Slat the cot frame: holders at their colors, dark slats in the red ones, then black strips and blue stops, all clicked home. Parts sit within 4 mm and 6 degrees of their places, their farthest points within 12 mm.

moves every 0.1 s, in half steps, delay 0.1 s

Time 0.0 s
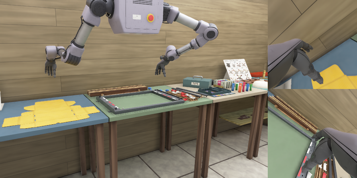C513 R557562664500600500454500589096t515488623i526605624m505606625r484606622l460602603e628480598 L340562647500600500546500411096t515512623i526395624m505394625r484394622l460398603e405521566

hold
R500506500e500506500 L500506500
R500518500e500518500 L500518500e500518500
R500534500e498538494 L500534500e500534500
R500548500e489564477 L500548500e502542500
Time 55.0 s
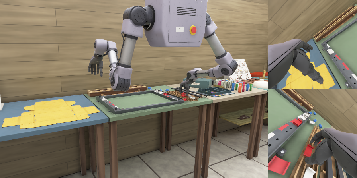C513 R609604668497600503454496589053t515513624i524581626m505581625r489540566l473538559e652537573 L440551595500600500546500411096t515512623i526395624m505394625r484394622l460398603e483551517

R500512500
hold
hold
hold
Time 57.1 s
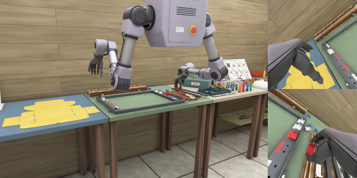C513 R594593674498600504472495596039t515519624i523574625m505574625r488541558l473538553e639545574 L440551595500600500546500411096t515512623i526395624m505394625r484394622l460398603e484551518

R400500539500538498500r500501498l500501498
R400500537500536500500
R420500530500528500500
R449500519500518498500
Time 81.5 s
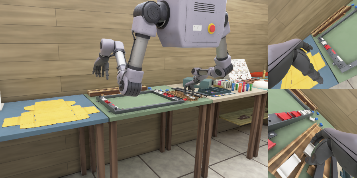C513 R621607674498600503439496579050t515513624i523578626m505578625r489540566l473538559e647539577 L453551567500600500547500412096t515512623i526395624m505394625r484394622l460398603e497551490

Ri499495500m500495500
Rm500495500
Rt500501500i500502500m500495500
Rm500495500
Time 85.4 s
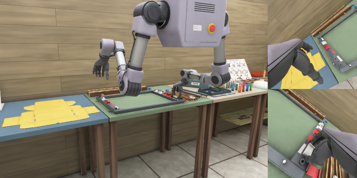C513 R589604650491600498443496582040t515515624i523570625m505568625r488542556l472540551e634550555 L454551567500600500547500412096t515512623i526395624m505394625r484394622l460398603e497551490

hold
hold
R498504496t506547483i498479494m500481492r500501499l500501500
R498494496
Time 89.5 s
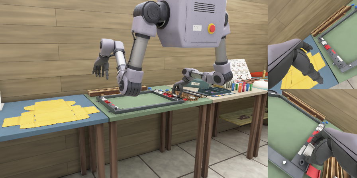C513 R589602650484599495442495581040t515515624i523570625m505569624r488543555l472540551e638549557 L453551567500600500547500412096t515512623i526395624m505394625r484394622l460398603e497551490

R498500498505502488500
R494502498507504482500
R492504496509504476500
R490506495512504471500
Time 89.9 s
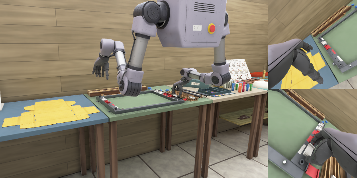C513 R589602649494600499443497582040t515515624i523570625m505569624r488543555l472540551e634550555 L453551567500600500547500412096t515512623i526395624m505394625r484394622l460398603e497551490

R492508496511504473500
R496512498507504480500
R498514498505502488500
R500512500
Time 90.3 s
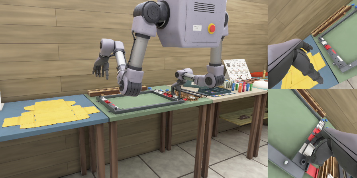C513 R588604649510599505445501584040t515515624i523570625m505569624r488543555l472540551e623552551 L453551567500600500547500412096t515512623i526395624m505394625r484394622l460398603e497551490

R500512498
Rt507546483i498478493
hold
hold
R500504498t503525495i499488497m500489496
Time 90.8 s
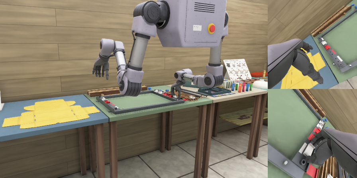C513 R588604649512599506445501584040t515515624i523570625m505569624r488543555l472540551e622552550 L453551567500600500547500412096t515512623i526395624m505394625r484394622l460398603e497551490

R500502500500500500500t499500500i500499500m500499500
R500502500t500499500i500501500m500501500
hold
R500502498500500500500t500501500i500501500m500501500
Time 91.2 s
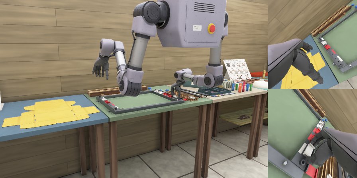C513 R588604650512599506445501584043t514512624i523571625m505570625r488543555l472540551e622553551 L453551567500600500547500412096t515512623i526395624m505394625r484394622l460398603e497551490

R500500498t501500500i500501500m500501500
R500488498t501496500i500505500m500505500r500500501
R500474498i501510500m500511500r500498505l500499504
R502472494498500502500t501498500i501508500m500509500r500499505
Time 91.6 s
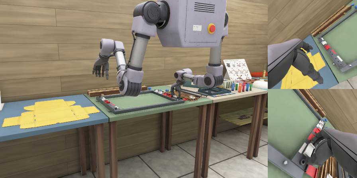C513 R588603649512599506445501584046t514512624i523574625m505572625r488543556l472540551e622553551 L453551567500600500547500412096t515512623i526395624m505394625r484394622l460398603e497551490

R509480484494500506500t500502500i500503500m500505500r500499505l500499504
R518490471485502509500t500503500r500499505l500499504
R522500461484502509500t500503500r500499505l500499504
R516514469488500507500r500499504l500499503
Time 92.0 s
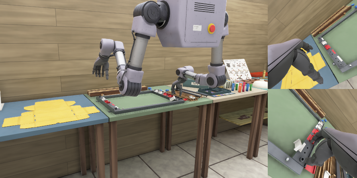C513 R590599646508600501446504584055t515511624i524581625m505581625r489541562l473539556e627552550 L453551567500600500547500412096t515512623i526395624m505394625r484394622l460398603e497551490

R509528480492500506500l500499502
R504532492
R502530494
R502528492
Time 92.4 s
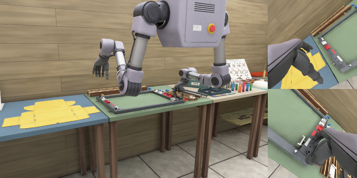C513 R592603641504600494446507584053t515512624i524580625m505581625r489540566l473538559e631551548 L453551567500600500547500412096t515512623i526395624m505394625r484394622l460398603e497551490

R502526492
R503528490i500501501m500500501
R505532488
Ri500503501m500502501
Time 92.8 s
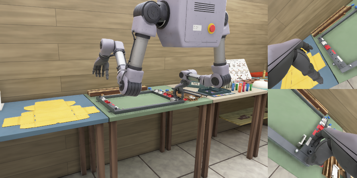C513 R592606641503600497445504584051t515512624i523578624m505579624r489540566l473538559e631551547 L453551568500600500547500412096t515512623i526395624m505394625r484394622l460398603e497551490

Ri500505502m500504502
Ri501506502m500505502
Ri501507502
Rm500506502
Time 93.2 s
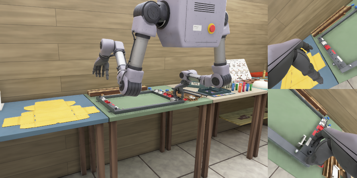C513 R591606641502600498445503584050t515513624i523577625m505578625r489540566l473538559e632551546 L453551568500600500547500412096t515512623i526395624m505394625r484394622l460398603e497551490

R505524488i501508502m500506502
R505514490i501509502m500507502
R502498494i501509501
R500480502m500505501
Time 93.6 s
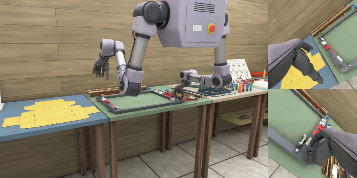C513 R592605640502600497445504584053t515513624i523580626m505581626r489540566l473538559e632551546 L453551567500600500547500412096t515512623i526395624m505394625r484394622l460398603e497551490

R491456516
R487440525i500497499m500498499
R487450525i500495499m500496499
R487464519i500495499
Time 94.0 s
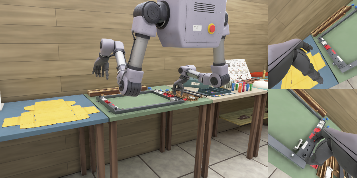C513 R590596643504600495446507584056t515513624i524584626m505584626r489540566l473538559e631551550 L453551567500600500547500412096t515512623i526395624m505394625r484394622l460398603e497551490

R491480512
Ri500499500
hold
hold
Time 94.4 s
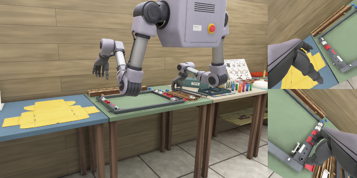C513 R589593646504600495446507584053t515513624i524581625m505581626r489540566l473538559e629551553 L453551567500600500547500412096t515512623i526395624m505394625r484394622l460398603e497551490

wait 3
Ri500501501m500499499
Rt500495501i501507501m500489495
Rt500486501i501515501m500471479
Rt500479500i502520499m500466460
Rt500481498i501516498m500477458
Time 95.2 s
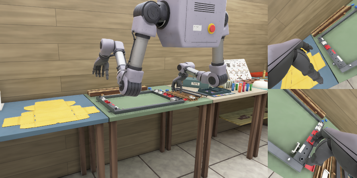C513 R589593645504600494446507584056t515507625i524589627m505566618r489540566l473538559e629551553 L453551567500600500547500412096t515512623i526395624m505394625r484394622l460398603e497551490

Rm500491476
Rm500497491
Rm500500495
hold
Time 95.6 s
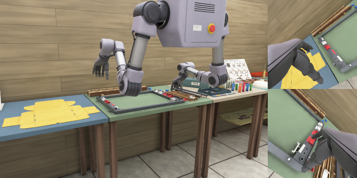C513 R589593645504600494446507584070t515488623i526604625m505543578r489540566l473538559e629551553 L453551567500600500547500412096t515512623i526395624m505394625r484394622l460398603e497551490

R496498498502500498500t500503501i499494501
R490496493506498494500t500506501i499490501
R479496485511496489500t500509501i499488500
R467496476517494481500t500511501i499490500
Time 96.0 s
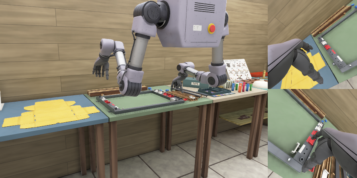C513 R588592645506600497445506583065t515491624i525598626m505544574r489540566l473538559e627552552 L453551567500600500547500412096t515512623i526395624m505394625r484394622l460398603e497551490

R459506472523494477500t500511500i499490500
R457526472525492475500t500511500i499490500
R465538476521494479500t500511500i499495500
R477542483513496487500t500504500i499495500
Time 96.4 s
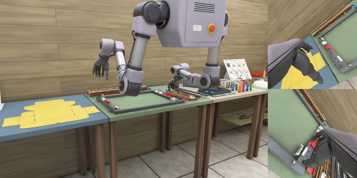C513 R581594640521597512442502582044t515505625i524584626m505544574r489540566l473538559e611553540 L453551567500600500547500412096t515512623i526395624m505394625r484394622l460398603e497551490

R488532491506498492500t500503500
R496516498t500502500
R498504500
Rt500503500
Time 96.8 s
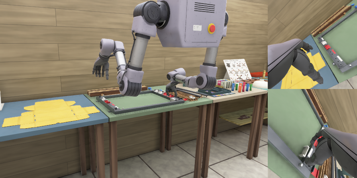C513 R578600638527595518441502581036t515510625i523580626m505544574r489540566l473538559e605552535 L453551567500600500547500412096t515512623i526395624m505394625r484394622l460398603e497551490

Rt500505499i499493499m500500499r500500499
Rt500501500i500501500m500500501r500499500
Ri500502500m500500501r500499500
Rr500500501
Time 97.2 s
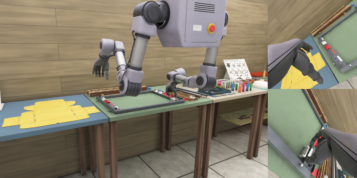C513 R578600638527595518441501581030t515514624i523576625m505544574r489540566l473538559e605552535 L453551567500600500547500412096t515512623i526395624m505394625r484394622l460398603e497551490

hold
Rm500500499
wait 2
R502510502
R504520506502498500500
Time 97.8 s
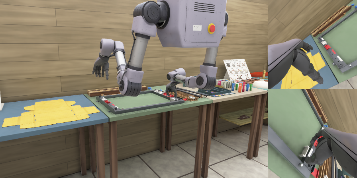C513 R578600638527595518441501581034t515513625i523580626m505544574r489540567l473538559e605552535 L453551567500600500547500412096t515512623i526395624m505394625r484394622l460398603e497551490

R504532508
R504538508
R504532506
R504522502
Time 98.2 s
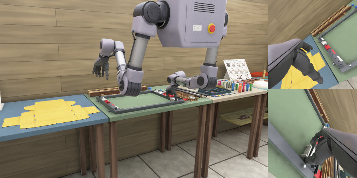C513 R579606640527594519440501580034t515513625i523580626m505544574r489540567l473538559e607553537 L453551567500600500547500412096t515512623i526395624m505394625r484394622l460398603e497551490

R502512500
hold
hold
Rt500501500i500498500
Rt500505500i499495500
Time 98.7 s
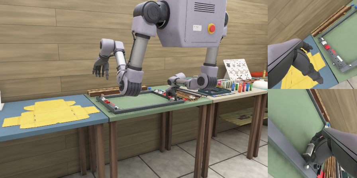C513 R579609640527594519440501580033t515514625i523580626m505544574r489540567l473538559e607553537 L453551567500600500547500412096t515512623i526395624m505394625r484394622l460398603e497551490

hold
Rt500504500i499495500
Rt501506499i500493499r500500499
Rt502524495i498477494m500500498r500500497l500500498
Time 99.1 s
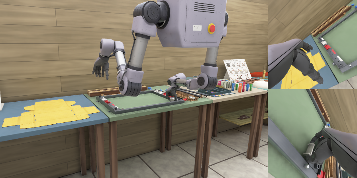C513 R579609640527594519440501580027t515517625i523576626m505544574r489540567l473538559e607553537 L453551567500600500547500412096t515512623i526395624m505394625r484394622l460398603e497551490

Rt504539487i497463486m500500497
Rt505543483i496459482m500500497r500500497l500500497
R500498500t507544482i497458481m500500497r500500497
R502488500m500500497r500500497l500500498
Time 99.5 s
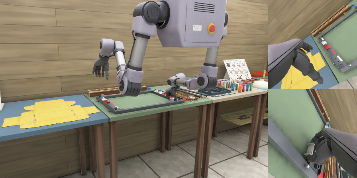C513 R579609640527594519440501580023t512520624i523574625m505544571r489540563l473538557e607553537 L453551567500600500547500412096t515512623i526395624m505394625r484394622l460398603e497551490

R500478502500500500500i496457480m500500497r500500497l500500498
R494466504494500508500t509542483m500500497r500500497l500500498
R486458503487500519500
R480470503483500527500t511541483m500500497r500501497l500501498
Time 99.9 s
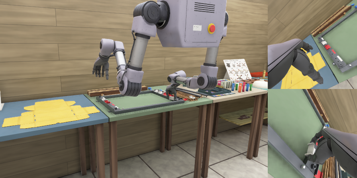C513 R578604640523596517440500580022t510522624i523575625m505544567r489540559l473538554e607553537 L453551567500600500547500412096t515512623i526395624m505394625r484394622l460398603e497551490

R476486501478500531500
R476494503476500531500
R476496503476500533500t511541483m500501498r500501499l500501498
R476500501478500533500
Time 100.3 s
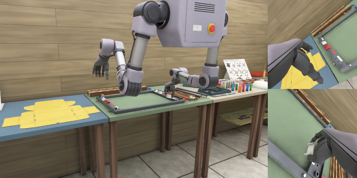C513 R572601640502600501440500580022t511522624i523575625m505544564r488541557l473539553e612553544 L453551567500600500547500412096t515512623i526395624m505394625r484394622l460398603e497551490

R476502501478500533500
R476504503478500533500
R476508503478500533500
R476520503476500533500
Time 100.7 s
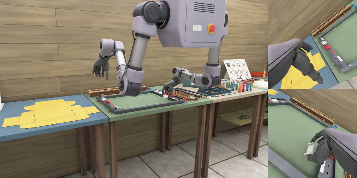C513 R566601640478596485440499580023t512521624i523575625m505545563r488542556l472539551e618553551 L453551567500600500547500412096t515512623i526395624m505394625r484394622l460398603e497551490

R476530503478500531500
R482538501483500525500
R488540501489500517500t511542482r500501500l500501500
R494530500495500510500
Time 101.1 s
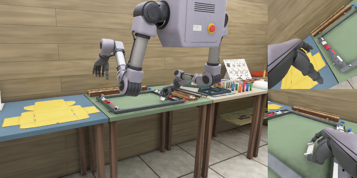C513 R561606640461588473440498580023t512521624i523575625m505545563r488542556l472539551e622551558 L453551567500600500547500412096t515512623i526395624m505394625r484394622l460398603e497551490

R498516500
hold
hold
R500500500
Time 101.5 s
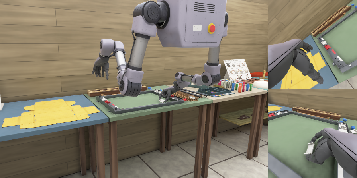C513 R560611639457586471441497580023t515521624i523575625m505545563r488543556l472540551e621551560 L453551567500600500547500412096t515512623i526395624m505394625r484394622l460398603e497551490

R500502500
hold
Rt506532489i497464487
Rt502512498i499487498
Rt499500500i500501500
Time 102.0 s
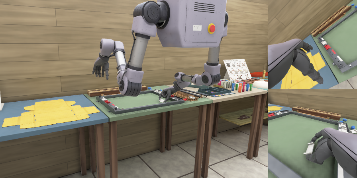C513 R560611640457586471441497580024t515521624i523575625m505545563r488543556l472540551e621551560 L453551567500600500547500412096t515512623i526395624m505394625r484394622l460398603e497551490

hold
Rt500500499i500501500
Rt501500500
Rt501498500i500502500
